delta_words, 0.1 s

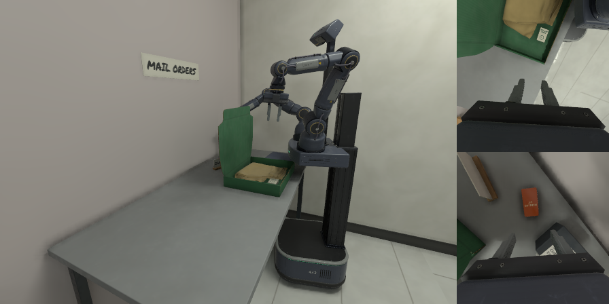R 14 384 1665, -15 99 -8, -45 0 90, 73. L 214 118 1021, -9 100 2, 98 9 -20, 35. Base. Camera 520, -1 27 96, 100 2 0

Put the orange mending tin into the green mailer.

R right 2 up 1 tipaway 0 L right 1 B500500500
